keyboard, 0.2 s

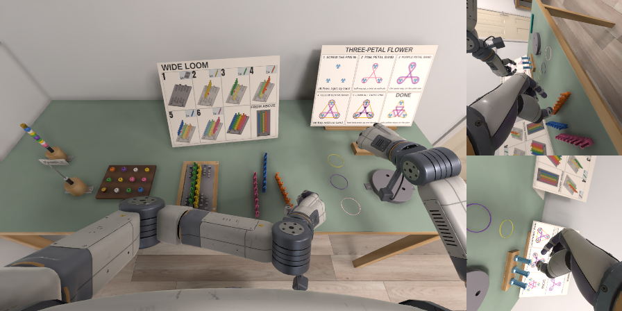R 427 492 422, 54 62 58, -73 0 68, 7, tips 15 31 124, 16 63 125, 6 43 75, -10 40 66, -21 39 59. L 174 552 241, -17 73 66, -97 -2 -24, 13, tips 15 -28 125, 15 -67 125, 6 -44 74, -10 -40 66, -21 -39 59. Base. Head 0 53. Camera 633, 0 80 61, 100 0 0

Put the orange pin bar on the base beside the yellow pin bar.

R> x1 L> d10 f16 s4 i1
